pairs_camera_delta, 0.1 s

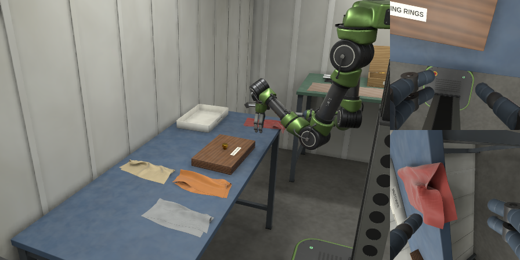R 603 -25 2208, -73 47 50, 59 80 9, 79, tips 0 -49 145, 12 48 146, -12 47 146. L 333 -13 1849, 1 93 37, 38 -34 86, 49, tips 0 34 145, 12 -33 146, -12 -33 146. Base. Camera 1690, -1 -93 -38

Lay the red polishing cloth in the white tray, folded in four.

R: position x=-12 y=+2 z=+6 rotation rx=-0.1 ry=+0.0 rz=-0.1 grip=+1 thumb thumb_x=+0 thumb_y=+0 thumb_z=+0 index index_x=+0 index_y=+0 index_z=+0 middle middle_x=+0 middle_y=+0 middle_z=+0 | L: position x=+0 y=+0 z=+0 rotation rx=-0.1 ry=+0.0 rz=+0.0 grip=+1 thumb thumb_x=+0 thumb_y=+0 thumb_z=+0 index index_x=+0 index_y=+0 index_z=+0 middle middle_x=+0 middle_y=+0 middle_z=+0 | base forward=+0 left=+0 turn_left=+0.0
